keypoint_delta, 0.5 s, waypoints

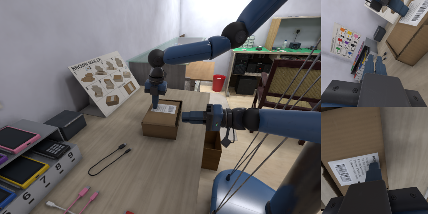R -38 363 632, -8 100 2, -97 -9 21, 0. L 81 313 453, -97 7 21, 13 95 27, 8. Base. Camera 1266, -2 51 86, 100 3 0

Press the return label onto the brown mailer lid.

R505496500504501498495500500 L498500500501505501500497498 B500500500
